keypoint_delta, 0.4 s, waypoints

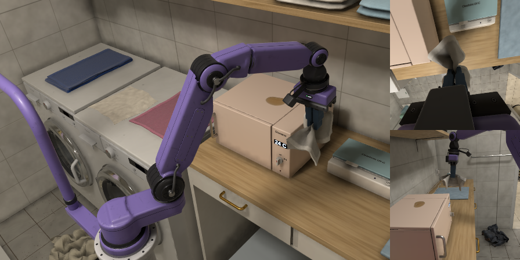R 250 633 850, 8 99 9, 72 0 -70, 9. Camera 1759, -7 59 81, 99 12 0

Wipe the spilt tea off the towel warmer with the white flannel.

R481509541524495519517496525
